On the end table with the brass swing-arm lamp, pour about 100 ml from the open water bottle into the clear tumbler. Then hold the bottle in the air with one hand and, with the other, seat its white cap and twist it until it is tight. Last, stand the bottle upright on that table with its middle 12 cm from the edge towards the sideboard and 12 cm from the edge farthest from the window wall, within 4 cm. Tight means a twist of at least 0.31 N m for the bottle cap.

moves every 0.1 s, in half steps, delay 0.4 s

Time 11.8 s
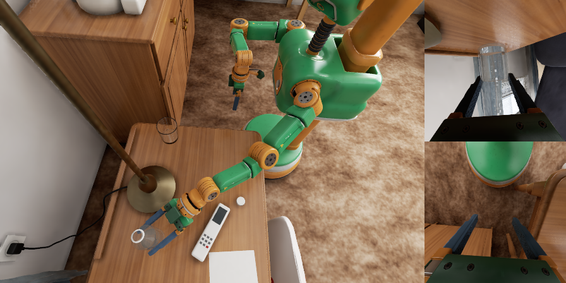C562 R532678399500600501494501400080e533626449 L457658252425534444561502420058e545639314

R502464501e500464500 L505462503e499462502
R502460501e500460500 L505456503e499460502
R503456502e500456500 L503452502e499454502
R503458502e500460500 L502454504e496456502
R502458501e501460498 L503454502e499458502
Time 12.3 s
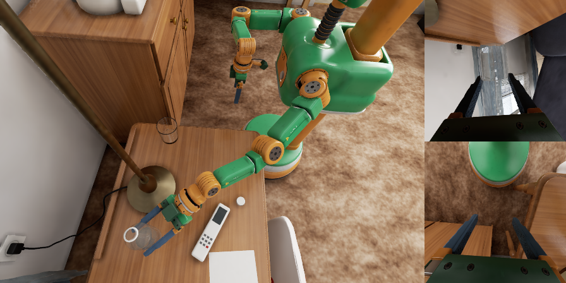C562 R532666399500600501494501400080e533614449 L457647252425534443561501420058e545628314

R502462501e499462497 L505458503e499460502
R502462501e500460500 L505458503e499458502
R502466501e500460500 L502462504e495456504
R501474503e500470500 L502472504e495464504
Le496480502
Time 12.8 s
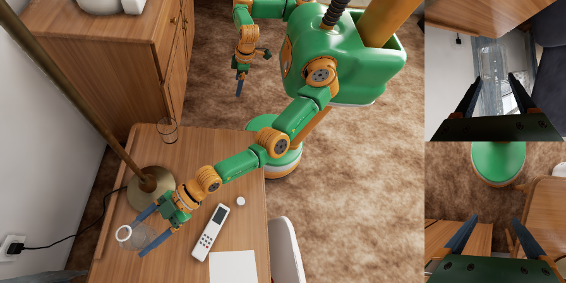C562 R532655399500600501494501400080e533603449 L457636252425534443561501420058e545617314

hold
hold
L505494503
hold
L504496505
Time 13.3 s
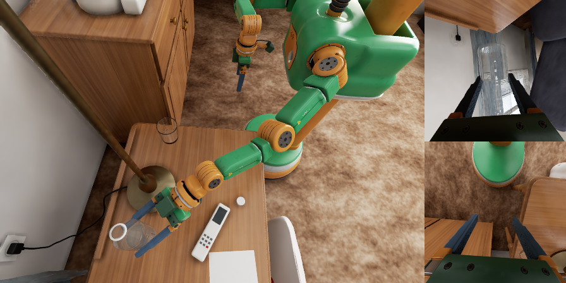C562 R532649399500600501494501400080e533595449 L457630252425534443561501420058e545608314

R502498501 L508498524504504500500
L516502550509510501500
L526504575513516501500
L531504597519522500500
L533506613522524499500
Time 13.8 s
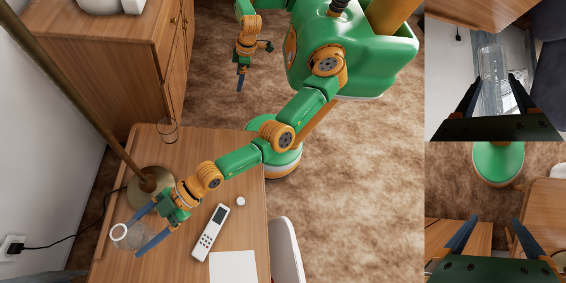C562 R532649399500600501494501400080e533595449 L457630253425535444560502420058e546608314

L533508617522526499500
L534506616522526499500
L536506617523528500500
L535504618523528500500
L536504617522526499500
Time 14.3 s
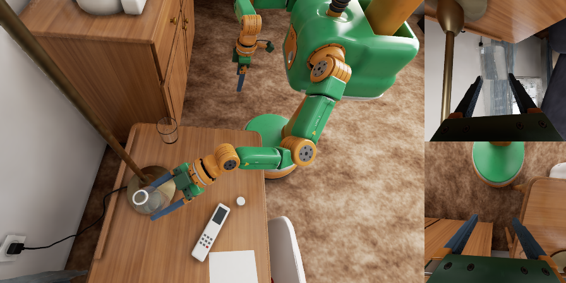C562 R532649399500600501494501400080e533595449 L464631276417541463546514412058e562617308

L536502617522526499500
L536504617522528499500
L536502617522528502500
L537502618523528500500
L535504618523528500500
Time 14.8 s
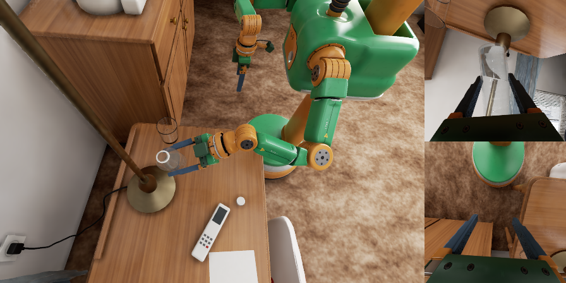C562 R532649399500600501494501400080e533595449 L473632306412546491525531408058e574620306

L531510613522528499500
L525518607522528499500
L520526604523528500500
L511536599523530500500
L504546592524530499500
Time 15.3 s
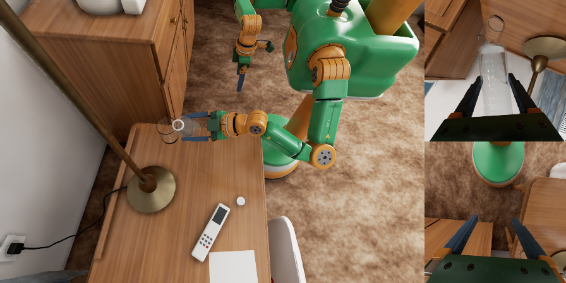C562 R532649399500600501494501400080e533595449 L482634336413544522503548413058e579625309

L496556585524530499500
L491566579524530499500e459510517
L485574569521530497500e455526542
L482574567520528498500
L486562564524524496500
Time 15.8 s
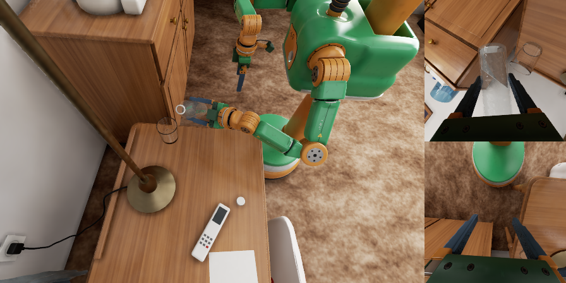C562 R532649399500600501494501400080e533595449 L484643360421538549484564425058e578630313

L493548557524520492500
L501528543525514487500
L508508529527506484500
L511498516522502483500
L508496510516500486500
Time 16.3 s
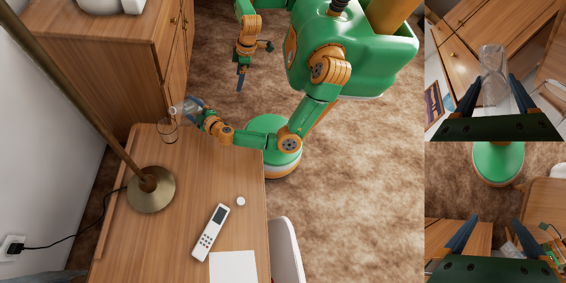C562 R532649399499600501494501400080e533595449 L479662380440522577467580451058e567637327

L504496505510500492500
L502496504
hold
hold
hold
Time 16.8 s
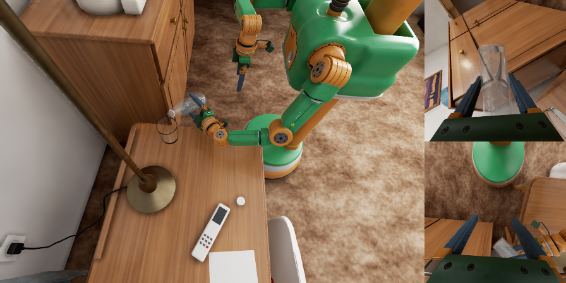C562 R532649399500600501494501400080e533595449 L481664386446514583475591468058e562638334

hold
hold
L503498502
hold
hold
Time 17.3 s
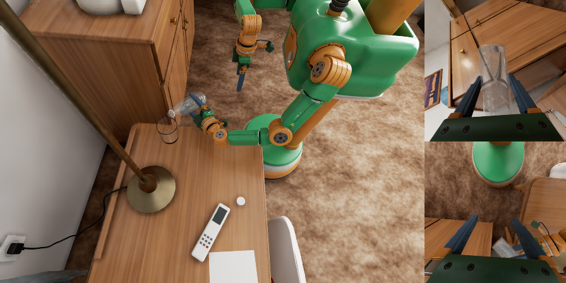C562 R532649399500600501494501400080e533595449 L481664386446513583476592470058e562638335

L503492499505500496500
L503486499513500491500
L502482501517500487500
L502476501519500484500
L500472500523500482500
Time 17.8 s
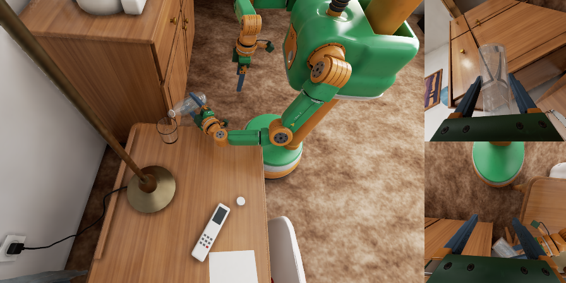C562 R532649399500600501494501400080e533595449 L481663386446513583477592470058e562639335

L500470500526498481500
L500470500524498480500
L500472500521500482500
L500480500516500489500
L500488500511500493500
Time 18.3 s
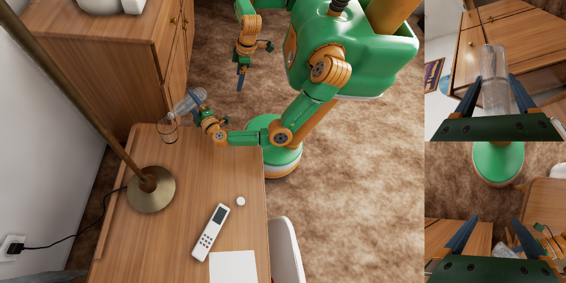C562 R532649399500600501494501400080e533595449 L481659386447507585488598485058e561638334

L502494501
L502496501501500498500
L502496501
hold
L502498501502500501500
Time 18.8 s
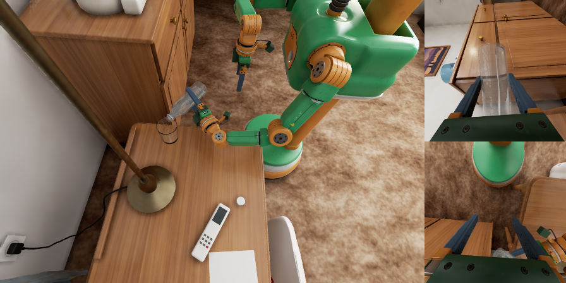C562 R532649399500600501494501400080e533595449 L481653386447499585502600503058e561638334

L502498501503500499500
L502496501
hold
L503496499500500500500
L502496501501500498500
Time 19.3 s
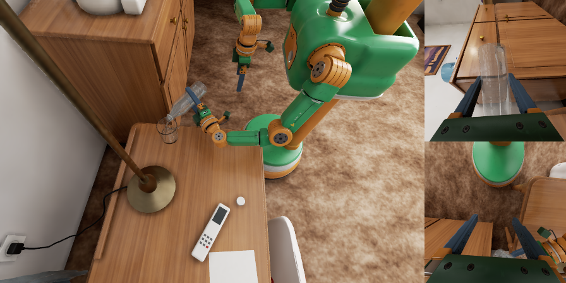C562 R532649399500600501494501400080e533595449 L481652386447498585503600504058e561638334

hold
hold
L502496501503500499500
hold
hold
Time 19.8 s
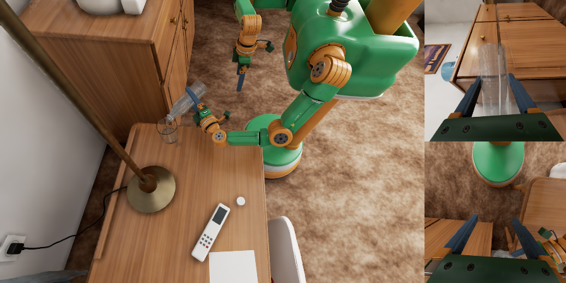C562 R532649399500600501494501400080e533595449 L481652385448498585505600505058e561638334

L500498500500500500500
L500496500501500498500
hold
hold
L502498501501500498500
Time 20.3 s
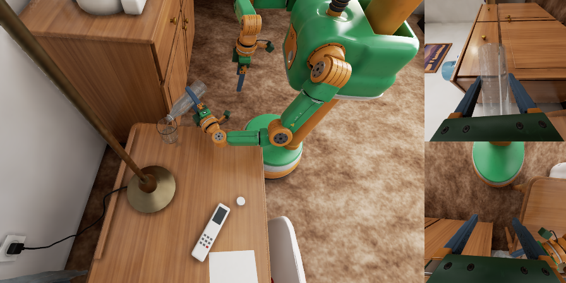C562 R532649399500600501494501400080e533595449 L480652385448497585505600507058e561638334

L502496501
hold
L503496499502500501500
L503496499503500499500
L502496501
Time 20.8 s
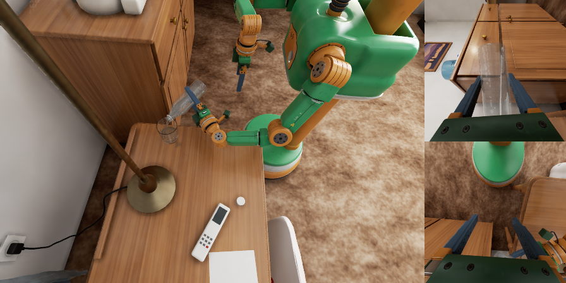C562 R532649399500600501494501400080e533595449 L480651385448497585507599508058e561638334

L502496501501500498500
L502496501
hold
L502506504494500506500
L504516505485500512500
